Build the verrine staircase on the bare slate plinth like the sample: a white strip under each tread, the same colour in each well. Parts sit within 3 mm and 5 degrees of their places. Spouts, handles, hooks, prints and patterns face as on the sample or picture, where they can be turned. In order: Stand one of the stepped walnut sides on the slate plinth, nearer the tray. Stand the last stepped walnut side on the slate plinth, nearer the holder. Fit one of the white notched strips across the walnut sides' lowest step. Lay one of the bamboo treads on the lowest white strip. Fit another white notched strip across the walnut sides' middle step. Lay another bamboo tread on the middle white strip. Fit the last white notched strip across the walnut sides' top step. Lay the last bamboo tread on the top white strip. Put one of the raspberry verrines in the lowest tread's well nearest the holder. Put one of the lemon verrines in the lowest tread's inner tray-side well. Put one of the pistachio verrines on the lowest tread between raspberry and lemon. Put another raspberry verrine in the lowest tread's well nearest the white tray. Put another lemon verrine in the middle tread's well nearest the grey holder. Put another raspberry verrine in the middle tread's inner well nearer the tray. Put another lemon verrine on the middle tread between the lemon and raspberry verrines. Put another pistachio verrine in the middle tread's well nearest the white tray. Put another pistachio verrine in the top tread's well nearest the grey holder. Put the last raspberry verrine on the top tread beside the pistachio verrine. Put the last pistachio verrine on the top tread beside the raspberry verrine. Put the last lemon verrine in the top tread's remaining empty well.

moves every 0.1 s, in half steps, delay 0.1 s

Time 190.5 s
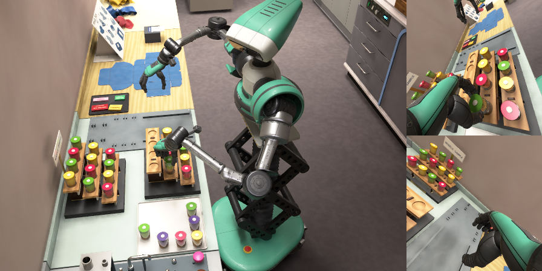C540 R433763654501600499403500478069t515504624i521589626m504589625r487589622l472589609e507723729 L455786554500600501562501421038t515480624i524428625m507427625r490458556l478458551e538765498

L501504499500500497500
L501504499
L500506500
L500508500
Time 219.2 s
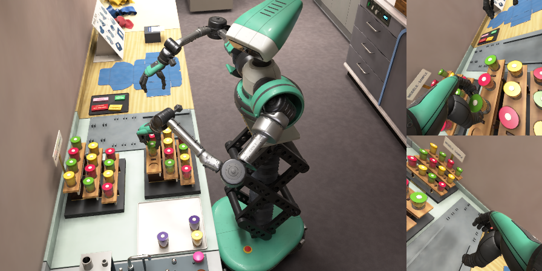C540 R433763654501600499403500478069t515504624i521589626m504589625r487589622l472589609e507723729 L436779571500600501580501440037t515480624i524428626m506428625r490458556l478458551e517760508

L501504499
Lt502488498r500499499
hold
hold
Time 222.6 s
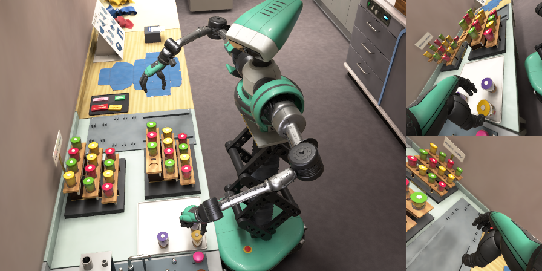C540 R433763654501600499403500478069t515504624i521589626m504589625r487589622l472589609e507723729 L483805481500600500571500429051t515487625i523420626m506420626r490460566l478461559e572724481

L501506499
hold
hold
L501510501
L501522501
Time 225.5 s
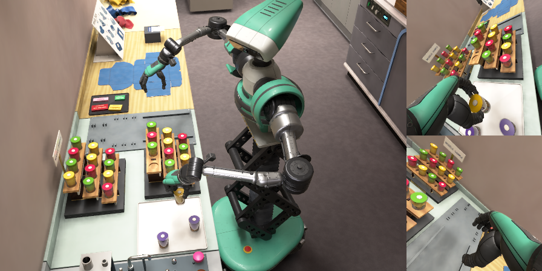C540 R433763654501600499403500478069t515504624i521589626m504589625r487589622l472589609e507723729 L465781511500600500575500434037t515481624i524429625m507428625r490459557l478459551e561744484

L442470587500494500500
L442472587501494501500
L442472587
L442478587500496503500
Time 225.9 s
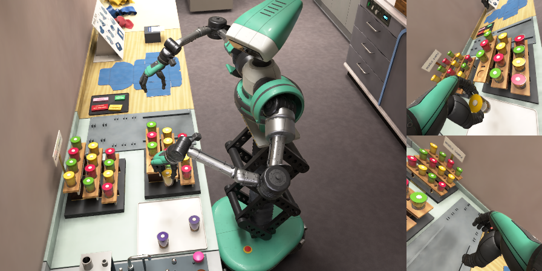C540 R433763654501600499403500478069t515504624i521589626m504589625r487589622l472589609e507723729 L452775530500600501578500437037t515481624i524429625m507428625r490457556l478459551e543753489

L442482587500494503500
L448492579500494500500
L455502566500496500500
L471510545
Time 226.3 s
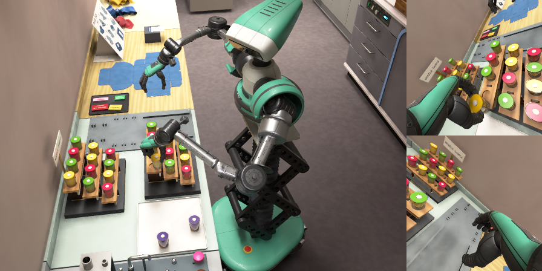C540 R433763654501600499402500478069t515504624i521589626m504589625r487589622l472589609e507723729 L441773548501600501580500440037t515481624i524429625m507428625r490457556l478459551e527757498

L486512522
L496512507
L500510503
hold
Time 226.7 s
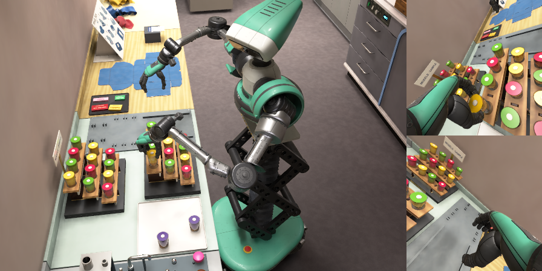C540 R433763654501600499403500478069t515504624i521589626m504589625r487589622l472589609e507723729 L438775552500600501580500440037t515481624i524429625m507428625r490457556l478459551e525758500

L500502500
hold
hold
hold
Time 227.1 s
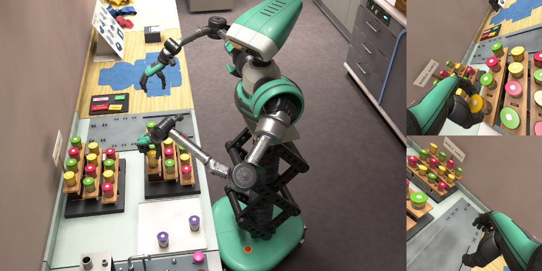C540 R433763654501600499403500478069t515504624i521589626m504589625r487589622l472589609e507723729 L438776552500600501580500440037t515481624i524429625m507428625r490457556l478459551e525758500

L500500500
L500506500500500503500
L501508499
L503508500
L500506500
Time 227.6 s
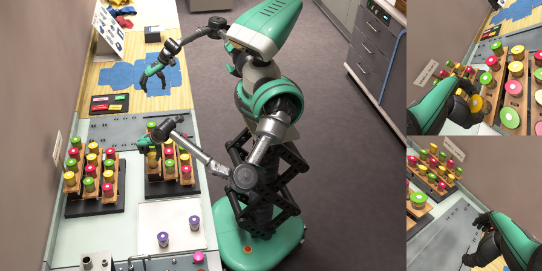C540 R433763654501600499403500478069t515504624i521589626m504589625r487589622l472589609e507723729 L438778552499600501580501440037t515481624i524429625m507428625r490457556l478459551e526759500

L500508500
L500508500
L500506500
L500504500
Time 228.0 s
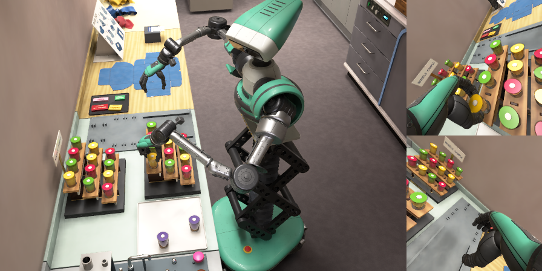C540 R433763654501600499403500478069t515504624i521589626m504589625r487589622l472589609e507723729 L438780552499600501580501440037t515481624i524429625m507428625r490457556l478459551e527759500

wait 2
Lt500491498i500504499m500505498
Lt500497500i500501500m500502500
Lt500501500i500499500m500499500
L501496499t500501500i500498500
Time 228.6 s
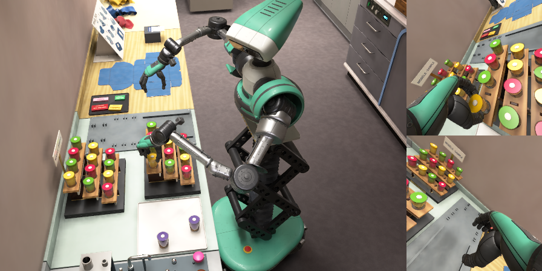C540 R433763654501600499403500478069t515504624i521589626m504589625r487589622l472589609e507723729 L438780552499600501580501440039t515482624i524428625m507428625r490457556l478459551e527759500

L503482500t500502500i500498500m500498500
L500470500t500502500i500498500m500498500
L500476500t500505500i500494500m500493500r500501501l500501501
L501488496r500501502l501502503
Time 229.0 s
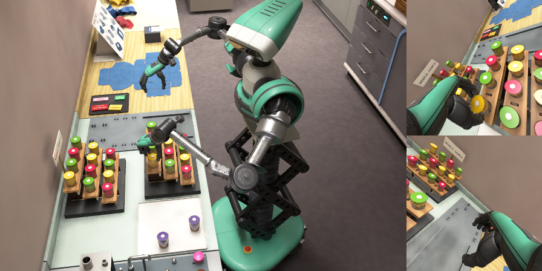C540 R433763654501600499403500478069t515504624i521589626m504589625r487589622l472589609e507723729 L438776552499600501580502440044t515484624i524426625m507425626r490457556l478459551e526758500

L510486473500496500500t500502500m500496500r500502506l501502505
L518474444500492500500t500499500r500501504
L525464420500492500500r500503504
L531458406500490497500r500502503l500500502
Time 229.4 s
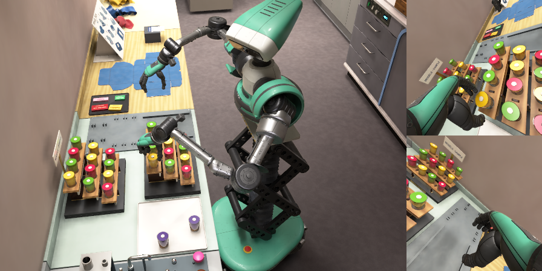C540 R433763654501600499403500478069t515504624i521589626m504589625r487589622l472589609e507723729 L440772544499600501582502443051t515487624i524421625m507420626r490459561l479461556e531755495

L534458400500490497500r500501503
L531458400500490500500l500500502
L531460400500488500500l500500502
L531462403500488497500r500499502
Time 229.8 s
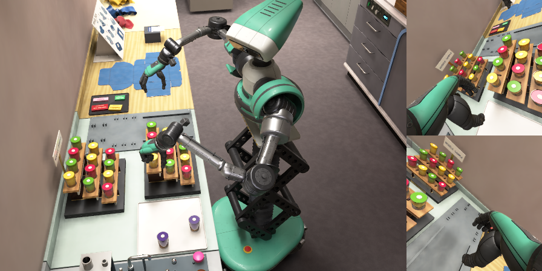C540 R433763654501600499403500478069t515504624i521589626m504589625r487589622l472589609e507723729 L447763523499600501586502449050t515486624i524421625m507420626r490461564l479461558e541749488

L528472414500492497500
L521484432500494500500
L512494461500496500500
L504500484
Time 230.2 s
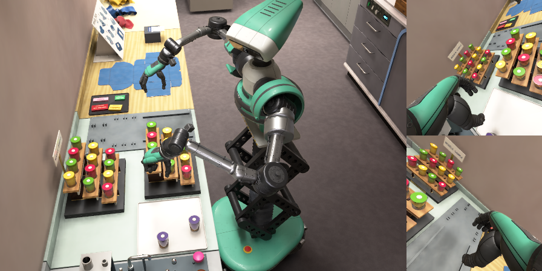C540 R433763654501600499403500478069t515504624i521589626m504589625r487589622l472589609e507723729 L451758506499600501589501455050t515486624i524421625m507420626r490460566l478461559e547745485

hold
L500502500
hold
hold
